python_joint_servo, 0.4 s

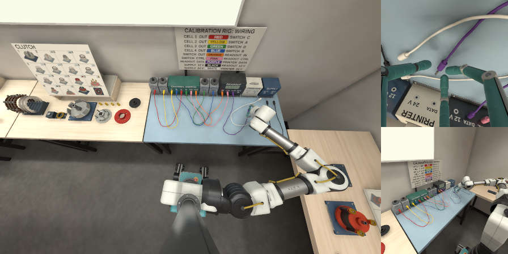R joints 114 74 -117 125 59 -66 -21, 633 -386 52, 52 -10 -85, 18 98 0, 21, tips 0 -33 200, 8 4 200, -8 4 199. Torso joints 278. Base. Camera 117 -2 916, 36 5 -93, 13 -99 -1
arm.servo_j([1.992, 1.292, -2.042, 2.175, 1.021, -1.150, -0.366])
arm.gripper.move(0.021)
arm.move_thumb(0.000, -0.033, 0.200)
arm.move_index(0.008, 0.004, 0.200)
arm.move_middle(-0.008, 0.004, 0.199)
torso.move(0.278)
base.move(0.000, 0.000, 0.000)

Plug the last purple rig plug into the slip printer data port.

arm.servo_j([1.984, 1.287, -2.034, 2.117, 1.062, -1.071, -0.509])
arm.gripper.move(0.022)
arm.move_thumb(0.000, -0.034, 0.200)
arm.move_middle(-0.007, 0.004, 0.200)
